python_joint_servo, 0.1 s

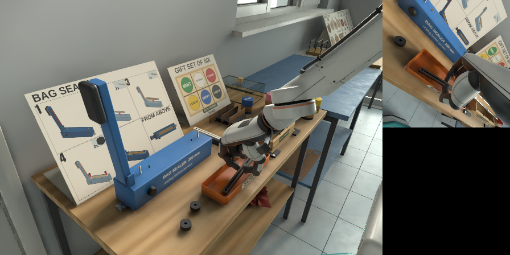R joints -24 6 134 -69 29 65, 512 115 724, -8 -21 -97, 100 0 -8, 3, tips 24 47 155, 26 79 156, 9 64 89, -14 61 80, -31 59 72. Torso joints 346. Camera 230 710 1222, 55 -68 -49, -77 -63 2
arm.servo_j([-0.411, 0.107, 2.338, -1.196, 0.505, 1.135])
arm.gripper.move(0.003)
arm.move_thumb(0.024, 0.047, 0.155)
arm.move_index(0.026, 0.079, 0.156)
arm.move_middle(0.009, 0.064, 0.089)
arm.move_ring(-0.014, 0.061, 0.080)
arm.move_little(-0.031, 0.059, 0.072)
torso.move(0.346)

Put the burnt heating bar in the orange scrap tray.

arm.servo_j([-0.410, 0.106, 2.338, -1.195, 0.505, 1.134])
arm.move_thumb(0.024, 0.046, 0.155)
arm.move_ring(-0.015, 0.060, 0.080)
arm.move_little(-0.030, 0.059, 0.073)
